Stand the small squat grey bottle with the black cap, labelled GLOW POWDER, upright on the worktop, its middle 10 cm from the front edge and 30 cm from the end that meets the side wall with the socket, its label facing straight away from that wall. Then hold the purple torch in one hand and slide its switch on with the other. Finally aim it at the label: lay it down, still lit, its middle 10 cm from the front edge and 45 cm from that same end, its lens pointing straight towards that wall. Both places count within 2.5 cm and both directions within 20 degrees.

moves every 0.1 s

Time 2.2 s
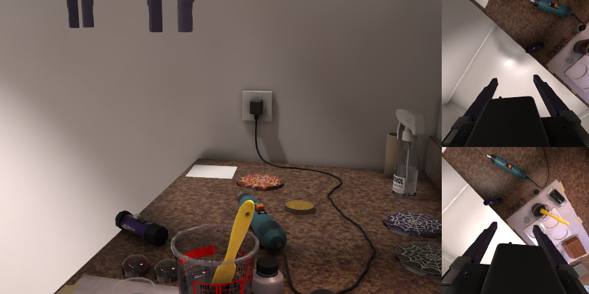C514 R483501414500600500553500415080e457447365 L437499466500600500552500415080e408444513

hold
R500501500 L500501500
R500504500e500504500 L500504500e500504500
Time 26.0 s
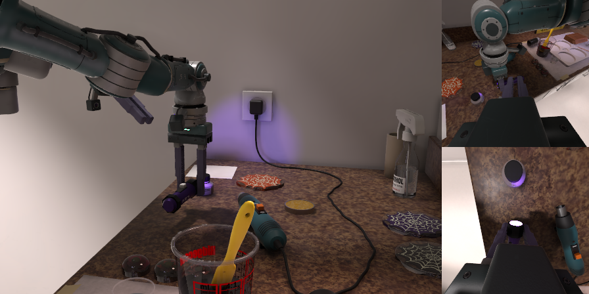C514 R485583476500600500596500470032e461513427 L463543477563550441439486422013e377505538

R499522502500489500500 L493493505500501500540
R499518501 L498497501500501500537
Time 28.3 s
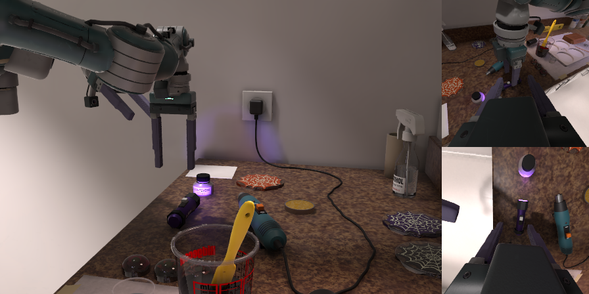C514 R477565468500600500597500477054e468510414 L462542478563550441439486422054e376504539

R498497498
hold
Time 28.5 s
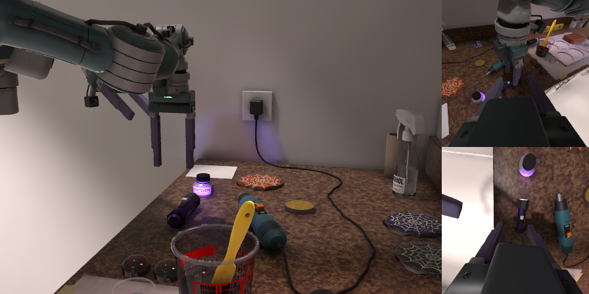C514 R477564468500600500597500477054e468510414 L462542478563550441439486422054e376504539

R500500500
hold
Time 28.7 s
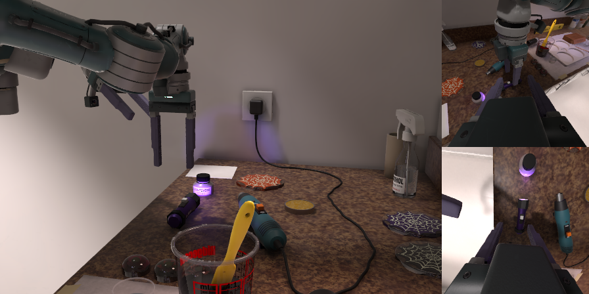C514 R477564468500600500597500477054e468510414 L462542478563550441439486422054e376504539

hold
hold
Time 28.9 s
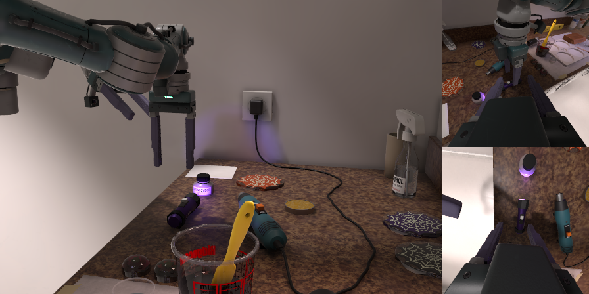C514 R477565468500600500597500477054e468510414 L462542478563550441439486422054e376504539

hold
hold
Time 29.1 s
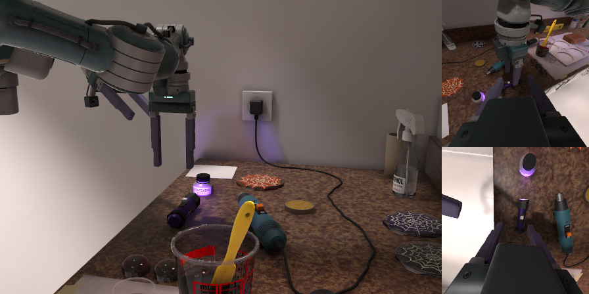C514 R477565468500600500597500477054e468510414 L462542478563550441439486422054e376504539

hold
hold
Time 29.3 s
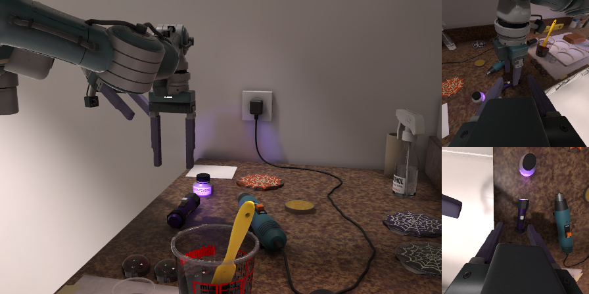C514 R477565468500600500597500477054e468510414 L462542478563550441439486422054e376504539

done
